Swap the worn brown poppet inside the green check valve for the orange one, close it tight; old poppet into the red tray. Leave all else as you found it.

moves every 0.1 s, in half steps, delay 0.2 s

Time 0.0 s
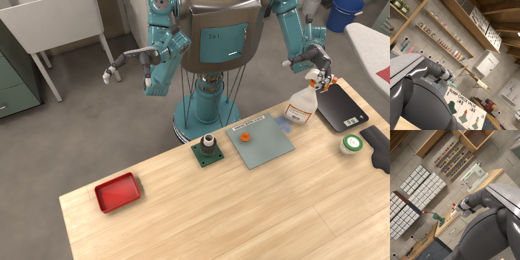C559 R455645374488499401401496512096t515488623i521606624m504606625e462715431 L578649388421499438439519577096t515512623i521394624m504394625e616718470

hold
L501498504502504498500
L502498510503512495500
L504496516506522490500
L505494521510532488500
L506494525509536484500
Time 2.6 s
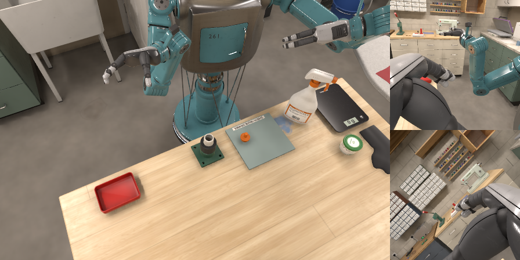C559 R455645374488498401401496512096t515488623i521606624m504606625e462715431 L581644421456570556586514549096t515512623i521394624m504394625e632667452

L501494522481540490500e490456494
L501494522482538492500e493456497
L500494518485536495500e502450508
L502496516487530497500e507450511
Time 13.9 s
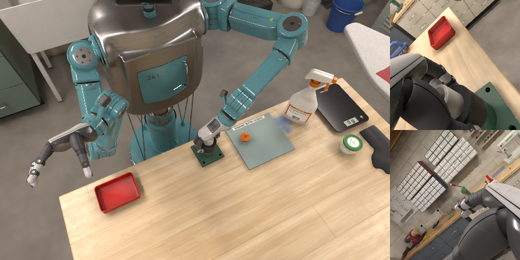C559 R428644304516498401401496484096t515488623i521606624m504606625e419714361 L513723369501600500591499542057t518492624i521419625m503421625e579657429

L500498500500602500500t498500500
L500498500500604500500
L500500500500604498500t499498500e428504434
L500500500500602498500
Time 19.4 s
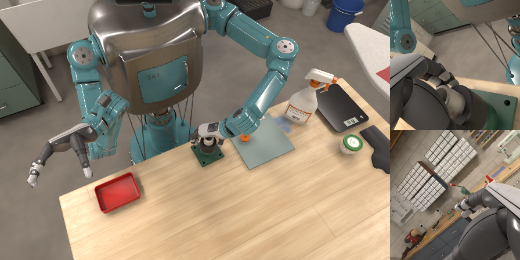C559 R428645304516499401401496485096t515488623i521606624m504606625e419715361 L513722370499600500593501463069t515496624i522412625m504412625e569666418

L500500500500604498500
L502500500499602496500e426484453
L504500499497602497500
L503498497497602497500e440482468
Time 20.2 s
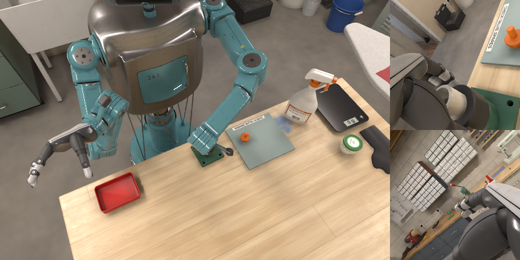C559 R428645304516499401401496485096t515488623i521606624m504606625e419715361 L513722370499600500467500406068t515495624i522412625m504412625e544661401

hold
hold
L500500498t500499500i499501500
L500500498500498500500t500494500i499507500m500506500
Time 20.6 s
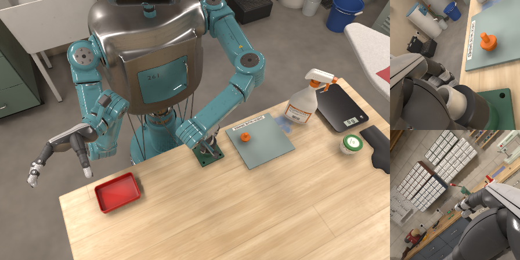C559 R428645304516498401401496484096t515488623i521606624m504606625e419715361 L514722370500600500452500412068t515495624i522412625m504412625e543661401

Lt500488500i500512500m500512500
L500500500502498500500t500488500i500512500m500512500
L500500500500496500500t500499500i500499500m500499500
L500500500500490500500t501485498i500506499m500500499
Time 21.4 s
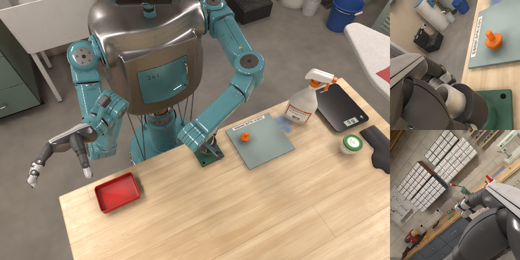C559 R428645304516499401401496484096t515488623i521606624m504606625e419715361 L513722369500600500471500404051t514487624i521421625m504421625e544661401

L498500502500398500500
L498500502500396500500e565506533
L498500502500396502500m501512497
L498500500500396502500
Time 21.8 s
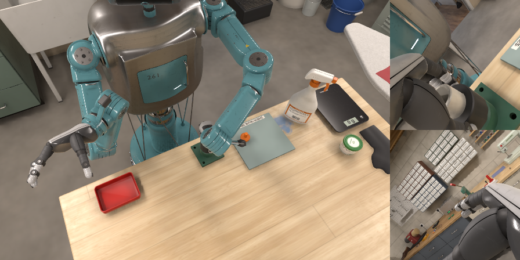C559 R428645304516499401401496484096t515488623i521606624m504606625e419715361 L513722369501600499544499410050t514487624i522422625m503423625e554663406

L498500500500398502500t505460489i498525494m501511498
L498500500500398502500
L498500500500396502500t505462490i498524495m501510498e569488569
L500500500500396502500t505463490
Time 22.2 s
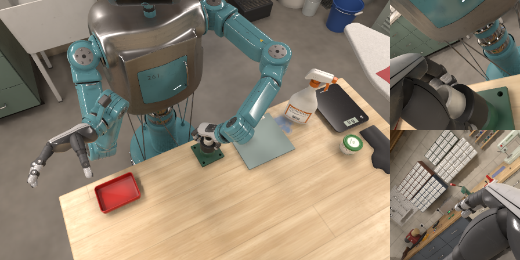C559 R428645304516498401401496484096t515488623i521606624m504606625e419715361 L513722369501600500594499465050t514487624i522422625m504422625e569664417

L500502500498400502500i499523495e546462559
L498502500498410502500t504464491
L498502500500422500500
L498502500500436500500
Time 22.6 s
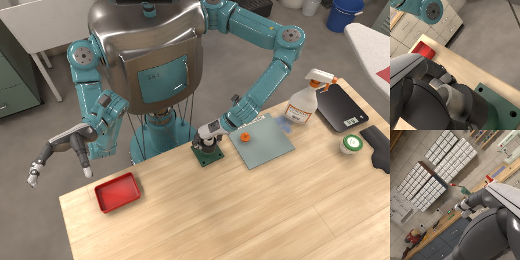C559 R428644304516498401401496484096t515488623i521606624m504606625e419714361 L513722369501600500593499537050t515487624i522421625m504422625e579656430

L498502500500462502500
hold
hold
Lt505465491i498523495
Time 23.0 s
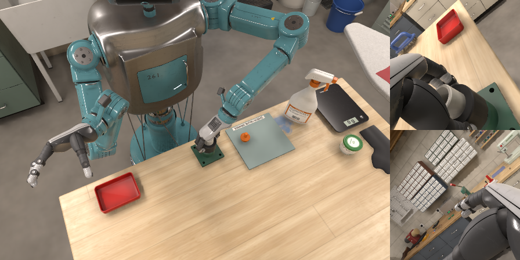C559 R428645304516498401401496484096t515488623i521606624m504606625e419715361 L513722369500600500578500563050t514487624i522421625m504422625e579649432

L500500500500500500500
hold
hold
hold
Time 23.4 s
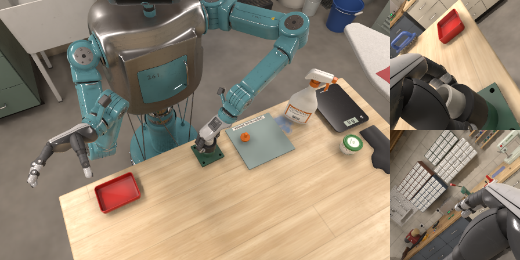C559 R428645304516499401401496484096t515488623i521606624m504606625e419715361 L513722369500600500578500563051t515487624i522421625m504422625e580649432

L498500500500502500500t504472494i499518496m500508498
L498502500500504500500t501489499i499507499m500503499
L498502500500508500500t500501500i500499500m500499500
L498502500500516500500
L498502500500540498500t500501500i500498500m501498500e503554493
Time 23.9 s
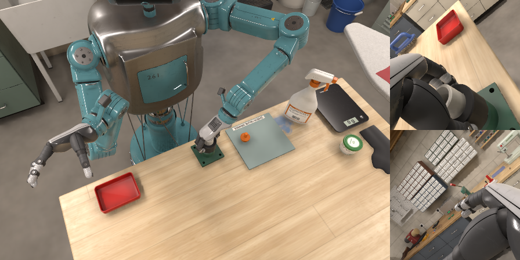C559 R428645304516498401401496484096t515488623i521606624m504606625e419714361 L513722369500600500580500561053t515489624i521420625m503421625e580650432

L500500502500566498500t500501500i500498500m500498500e496580484
L502500500500584500500t499504499i500495500m500495500
L500500500500596502500t499508499i500491500m500491500
L498500500500602502500t500505500i500493500
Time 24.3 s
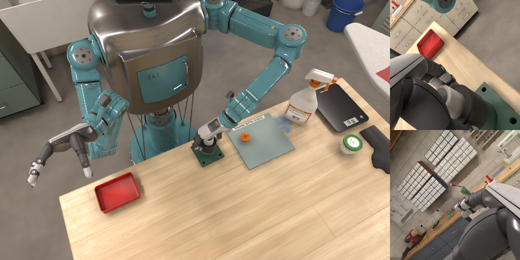C559 R428645304516499401401496484096t515488623i521606624m504606625e419714361 L513722369501600500598499521058t515491624i521418625m504418625e578663428

L500500502500602500500t500502500i500497500m500496500e438510432
L500500502500602498500t500498500
L502498500500604498500t500498500m500501500e424490435
L502498500500604498500e421484442
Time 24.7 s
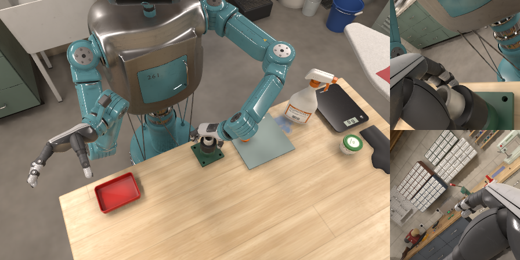C559 R428645304516499401401496484096t515488623i521606624m504606625e419714361 L513722370499600500586500448069t515496624i521411625m504411625e566667415

L502498500499602496500
L502500500499602496500e430486460
L502502498499602496500e438472469
L503500497500602498500e450466476
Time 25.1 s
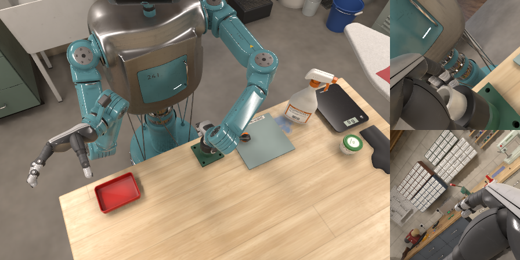C559 R428645304516498401401496485096t515488623i521606624m504606625e419714361 L513722370499600500525500403068t515495624i521412625m504412625e551665404

L504498499500602498500e466488485
L502498500500580498500
L500500500500540498500
hold
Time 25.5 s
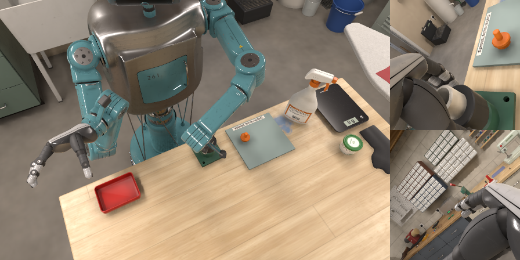C559 R428645304516498401401496484096t515488623i521606624m504606625e419714361 L513721370500600500457500410068t515495624i521412625m504412625e543661401

hold
hold
L500500500498498500500t500493500i500506500m500506500
L502500498498496500500t500487500i500511500m500511500
Lt500487500i500512500m500512500
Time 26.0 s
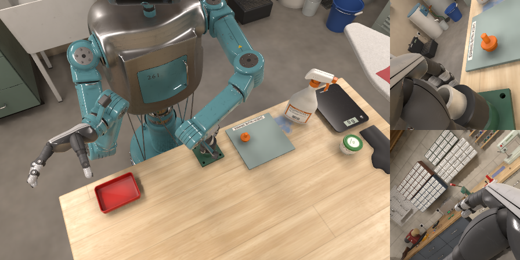C559 R428645304516499401401496484096t515488623i521606624m504606625e419714361 L514721370500600500453500412067t515495624i521412625m504412625e543661401

L500500500500496500500t501497500i500501500m500499500
L500500502500492500500t502485498i499507499m500500499
L500500502500480500500t503469494i499516497m500505498
L500500502502448500500t504460489i499524495m501511497e507498503
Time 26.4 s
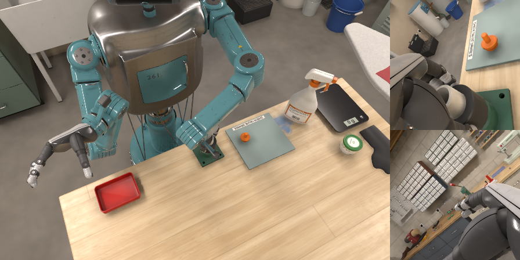C559 R428645304516499401401496484096t515488623i521606624m504606625e419714361 L514721369500600499455499410055t514489624i522419626m504419625e543661401

L501500504500416502500e522494507
L501500504500402500500t505458488i499527494m501513498
L501500504500398500500
L498500502500396502500e565510533
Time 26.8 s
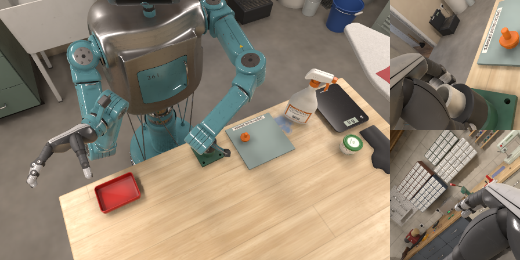C559 R428645304516499401401496484096t515488623i521606624m504606625e419714361 L513721369500600499498499400051t514486624i522420625m504421624e547661402

L498500502500396502500t506458487m500512497
L498500502500396502500t506459488i499525494
L498502502500396502500t506461489i499524495m500511497
L498502500500398502500i499523495
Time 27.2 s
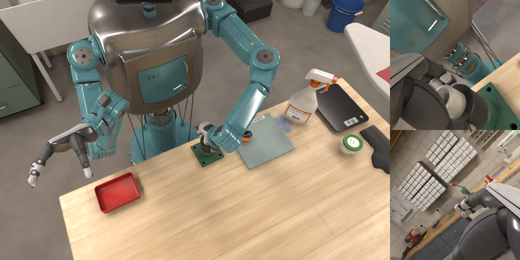C559 R428645304516499401401496484096t515488623i521606624m504606625e419715361 L513721369501600499568499426050t513487624i522421625m504422625e562663411

L498502500500398502500t506462490m500510498e566488565
L498502500500396502500t506463491i498522496
L498502500500398502500e546464559
L498502500498410502500
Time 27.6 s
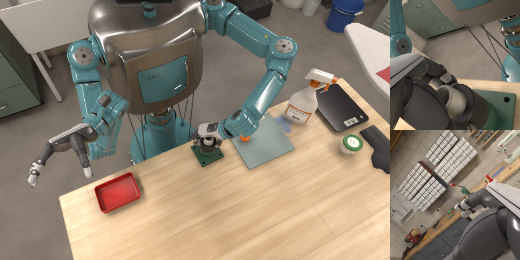C559 R428645304516498401401496484096t515488623i521606624m504606625e419715361 L513721369501600500600499493050t513487624i522421625m504422625e576661425

L498502500498422502500
L498502500500434502500e501446514
L498502500500462502500t506464491
hold
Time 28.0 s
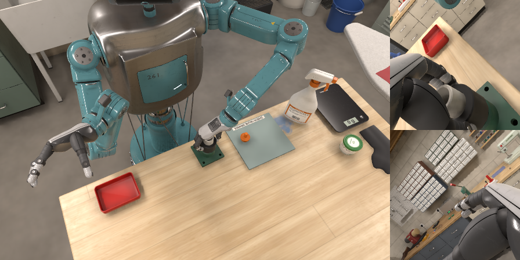C559 R428645304516498401401496484096t515488623i521606624m504606625e419715361 L513721369501600500584500554050t514487624i521420625m504422625e580650432

hold
hold
L500500500
hold
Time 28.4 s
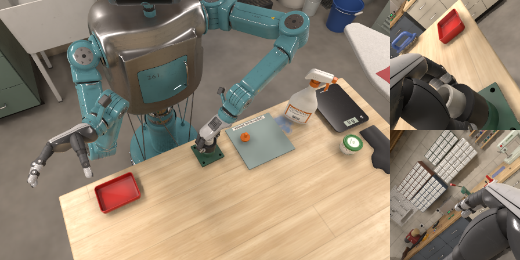C559 R428645304516499401401496484096t515488623i521606624m504606625e419715361 L513721369500600500578500563050t515487624i521420625m504422625e579649432

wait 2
L498502500t503471493i499519496m501508498
L496502501500502500500t501489499i500507499m500503499
L496502501500506500500t500501500i500499500m500499500
L496502501500516500500t500501500
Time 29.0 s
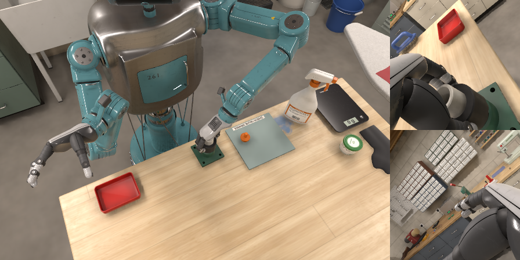C559 R428645304516498401401496484096t515488623i521606624m504606625e419715361 L513721369500600500578500562051t515487624i521420625m504422625e579649432

L498502500500542500500t500501500i500498500m500498500e505558495
L500502500500568500500t500501500i500497500m500497500e499586486
L502502500500584500500t500504500i500495500m500495500
L500500500500596500500t500508499i500492500m500492500
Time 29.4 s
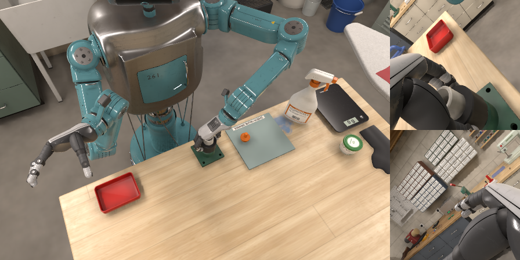C559 R428645304516499401401496484096t515488623i521606624m504606625e419714361 L513721369501600500593499537057t516490624i521418625m503419625e580659430

L498498502500602500500t500505500i500495500m501494500
L498498502502602500500t500502500i500498500e438512432
L500500500502602500500t500499500
L502500500500602498500t500498500e426492437
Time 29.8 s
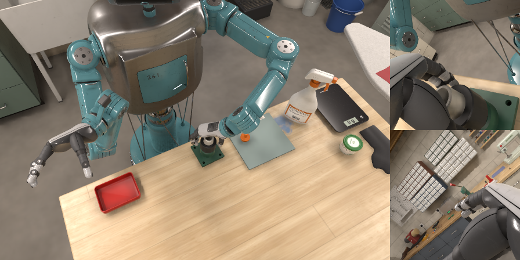C559 R428645304516499401401496484096t515488623i521606624m504606625e419714361 L513721370500600499594500466069t515496624i521412625m504412625e570667418

L500500500500602498500e424482443
L502498500500604498500
L502498500500604498500
L502500500499602496500e438472469
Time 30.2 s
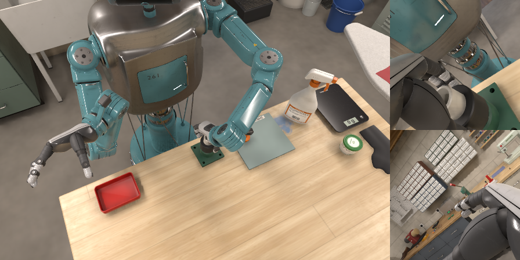C559 R428645304516499401401496485096t515488623i521606624m504606625e419715361 L513721370499600499544500410068t515495624i521412625m504412625e554665406

L502500500499602496500
L504498499499602496500
L502500500500580498500
L502500498500538498500
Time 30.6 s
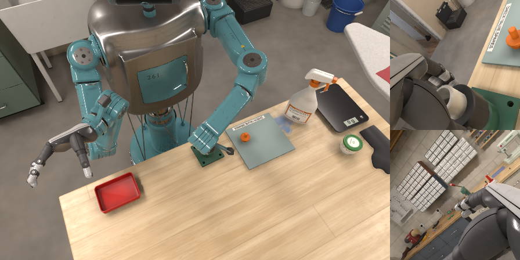C559 R428645304516498401401496484096t515488623i521606624m504606625e419715361 L513721370499600500469500405068t515495624i521412625m504412625e544661401

L500500498500510498500
hold
hold
L500500502500498500500t500494500i500505500m500506500
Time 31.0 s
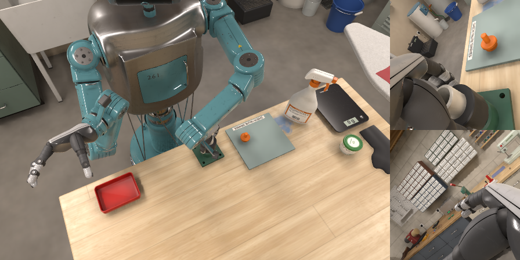C559 R428645304516499401401496484096t515488623i521606624m504606625e419715361 L514721369500600500453500412068t515495624i521412625m504412625e543660401

Lt500488500i500511500m500511500
L500500500500496502500t500487500i500512500m500512500
Lt500499500i500503500m500503500
L500500502500492500500t500489499i499503499
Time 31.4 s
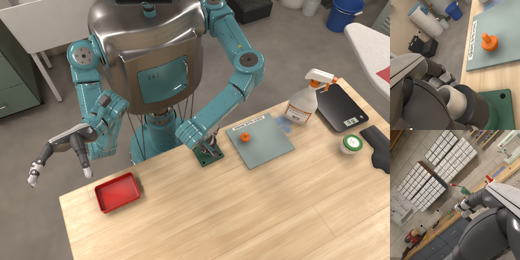C559 R428645304516499401401496484096t515488623i521606624m504606625e419715361 L513721369500600500454500411054t515489624i521420626m504421625e543660401

L500500502500480500500t502474496i499513498m500504499
L500500502500448500500t504459489i499523495m500510497e511498504
L500500502500416500500
L501500504500400500500t505457487i499526494m500513497e538506516
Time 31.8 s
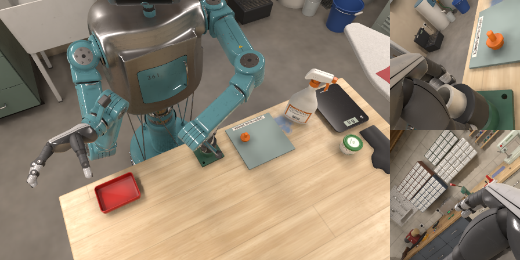C559 R428645304516499401401496484096t515488623i521606624m504606625e419715361 L513721369500600500472500404051t514487624i521421625m504422625e544661401

L501500504500398500500i499527494
L499500504502398500500
L499500504500396502500i499526494
L498500502500396502500t506459488i499524494m501511497
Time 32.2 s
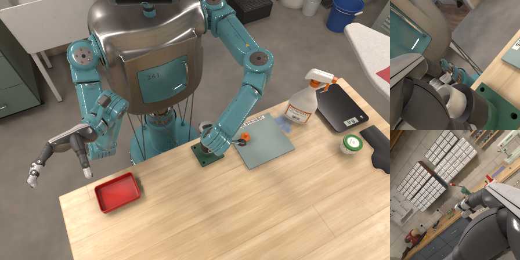C559 R428645304516498401401496484096t515488623i521606624m504606625e419714361 L513721369501600499544499410050t514487624i521422625m504423625e554663406

L498500502500396502500t506461490i499523495m501510498e576500557
L498500502500398502500t506464491i500521496
L498502502500398502500t505465491i500520496m500509498e568486567
L498502502500396502500t505466492
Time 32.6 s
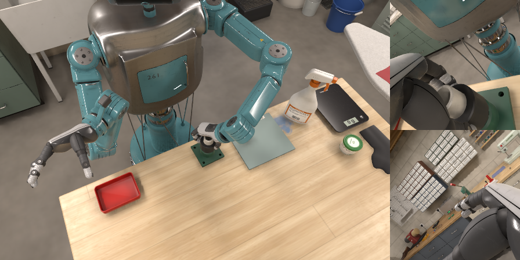C559 R428645304516499401401496484096t515488623i521606624m504606625e419715361 L513721369501600499594499466050t514487624i521422625m504422625e569663418

L498502502500398502500t505467492i499519496
L498500502500410502500t506467492e531456546
L498502502500422502500
L497502503500436502500e502440516
